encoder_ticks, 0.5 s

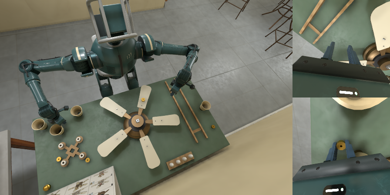R joints 112 112 -125 120 -105 82 -109, 254 -485 14, 0 0 -100, 86 51 0, 25. L joints 91 70 -74 119 98 -104 -95, 375 303 196, 0 0 -100, 57 -82 0, 40. Torso joints 326. Base. Camera 681 -127 1024, -36 25 -90, 37 92 11
3325,3323,621,3408,859,2977,804,25,3080,2844,1202,3405,3164,863,969,40,326,0,0,2048

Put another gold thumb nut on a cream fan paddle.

3322,3327,692,3436,892,3041,774,2,3080,2844,1202,3405,3164,863,969,40,326,0,0,2048
